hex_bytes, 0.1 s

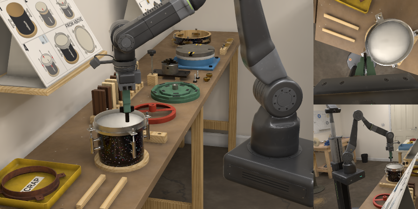R -108 562 1462, -1 100 0, -16 0 99, 5. Base. Camera 1618, -1 36 93, 100 3 0

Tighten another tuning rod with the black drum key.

7D17EB8327FF7FF7D4FF3800800800
